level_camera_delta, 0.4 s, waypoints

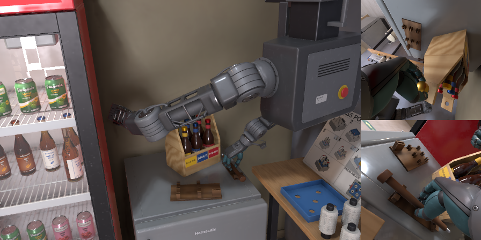R 206 815 1330, -6 98 20, -97 -1 -24, 11, tips 15 34 124, 24 59 125, 6 61 125, -10 40 60. L -102 575 1339, 82 0 57, -41 -69 59, 23, tips 15 -26 125, 24 -64 125, 6 -65 125, -10 -43 56. Base. Camera 843, -2 39 92, 100 6 0

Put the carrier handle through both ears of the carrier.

R500460500500500500489t501513496i499494497m500494497r500501497 L500500500500500500485t503479494i497511496m500509496r500501501 B500500500
